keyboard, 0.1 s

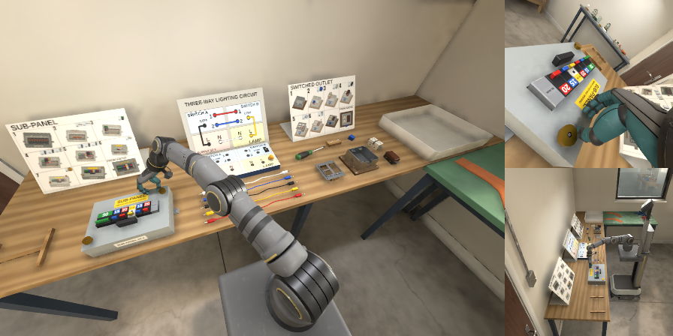R -393 603 436, 0 100 -1, -95 0 -31, 25, tips 13 24 103, 20 62 105, 6 62 106. Base. Camera 681, 0 74 68, 100 0 0

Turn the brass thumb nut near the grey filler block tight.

> d7 z7 thumb 0 -2 0
